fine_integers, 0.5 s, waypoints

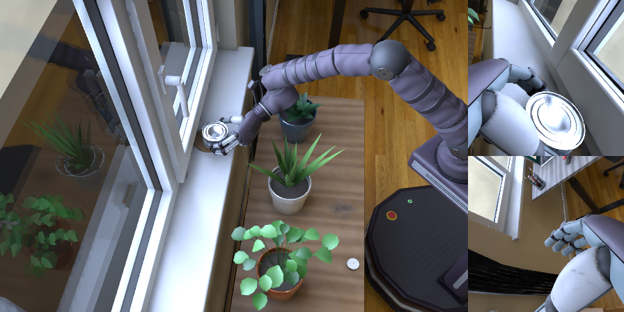R 492 -73 499, 62 73 -28, 60 -68 -43, 114, tips 15 -24 137, 21 109 141, 4 109 141, -13 110 136, -28 111 118. L 570 710 276, 62 63 -47, 71 -70 0, 75, tips 14 4 140, 23 -85 141, 6 -86 140, -9 -36 58, -23 -36 52. Camera -222 1133 1437, 49 -30 -82, -59 -81 -5
49152,-7327,49943,-20105,-4132,-12162,11420,1511,-2437,13742,2105,10921,14064,394,10946,14055,-1255,10998,13595,-2808,11107,11815,56971,70964,27605,-22135,-9242,-13253,7452,1406,404,14038,2343,-8477,14073,610,-8620,14033,-918,-3627,5778,-2337,-3555,5166

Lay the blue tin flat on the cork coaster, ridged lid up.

49122,-7361,49953,-20086,-4127,-12179,11420,1511,-2436,13742,2106,10920,14064,394,10946,14055,-1255,10998,13595,-2808,11107,11815,57864,71898,26892,-22123,-9239,-13286,5980,1606,-296,14038,2281,-8157,14043,610,-8207,13967,-916,-3631,5771,-2315,-3492,5233
